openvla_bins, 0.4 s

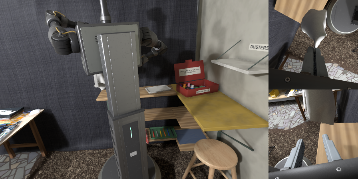R -173 -98 1333, -79 61 -1, -26 -32 91, 39. L -377 -247 1257, 8 93 35, 26 32 -91, 3. Base. Camera 548, -8 -93 -36

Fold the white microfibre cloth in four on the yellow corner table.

128 128 128 128 128 128 91 128 128 128 128 128 128 4 128 128 128
